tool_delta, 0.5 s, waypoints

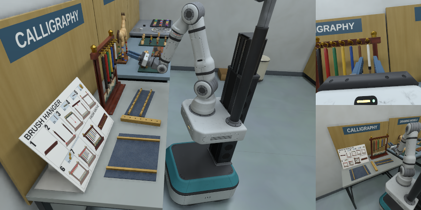R -168 425 1199, -94 -34 7, 8 0 100, 30. Base. Camera 687, 1 56 83, 100 -2 0

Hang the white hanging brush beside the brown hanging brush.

done
